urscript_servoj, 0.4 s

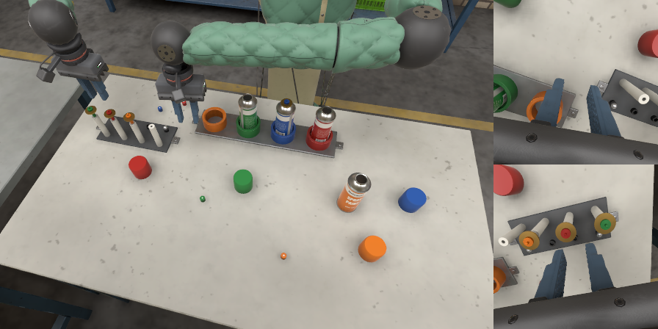R joints 108 84 -103 112 -87 94 -143, 627 -581 184, 0 0 -100, -15 -99 0, 26. L joints 94 -3 -92 89 -95 88 -87, 665 -333 151, 14 0 -99, 1 -100 0, 30. Torso joints 651. Base. Camera 1180 -114 764, -52 -7 -85, -9 100 -3
servoj([1.8906, 1.4670, -1.7952, 1.9606, -1.5109, 1.6385, -2.4987]) # right
rq_move(196) # right
servoj([1.6400, -0.0573, -1.5980, 1.5526, -1.6548, 1.5443, -1.5238]) # left
rq_move(185) # left
set_torso([0.651])
set_base([0.000, 0.000, 0.0000])

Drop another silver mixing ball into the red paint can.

servoj([1.8522, 1.4919, -1.7873, 1.8869, -1.5413, 1.6192, -2.5961]) # right
servoj([1.6212, -0.2164, -1.6458, 1.4872, -1.7290, 1.5096, -1.4265]) # left
set_base([0.000, 0.000, -0.0005])
